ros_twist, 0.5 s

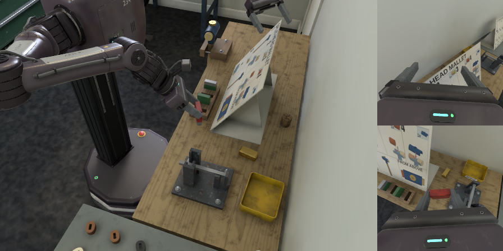R 469 -55 211, 52 41 -75, 67 -74 7, 50. L 516 362 310, 80 -40 -45, -47 -88 -4, 110. Base. Camera 821 -603 878, -38 54 -75, 82 57 0

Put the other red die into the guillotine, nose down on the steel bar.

right_twist: {linear: {x: 0.073, y: -0.180, z: -0.002}, angular: {x: 0.10, y: 0.03, z: -0.72}}
right_gripper: {position: 0.038}
left_twist: {linear: {x: 0.000, y: 0.000, z: 0.000}, angular: {x: 0.00, y: 0.00, z: 0.00}}
left_gripper: {position: 0.110}
cmd_vel: {linear: {x: 0.000, y: 0.000}, angular: {z: 0.000}}
